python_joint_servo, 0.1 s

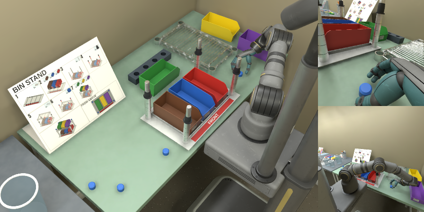R joints 68 66 7 61 29 90 -91, 317 -312 25, -29 51 -81, 86 50 1, 43, tips 13 12 105, 18 68 106, 4 67 105. Torso joints 579. Base. Camera -201 884 1146, 44 -51 -74, -75 -66 1
arm.servo_j([1.192, 1.148, 0.126, 1.068, 0.500, 1.570, -1.587])
arm.gripper.move(0.043)
arm.move_thumb(0.013, 0.012, 0.105)
arm.move_index(0.018, 0.068, 0.106)
arm.move_middle(0.004, 0.067, 0.105)
torso.move(0.579)
base.move(0.000, 0.000, 0.000)

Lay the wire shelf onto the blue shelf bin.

arm.servo_j([1.197, 1.048, 0.134, 1.106, 0.506, 1.620, -1.548])
arm.gripper.move(0.071)
arm.move_thumb(0.013, -0.005, 0.104)
arm.move_index(0.018, 0.084, 0.105)
arm.move_middle(0.004, 0.084, 0.105)
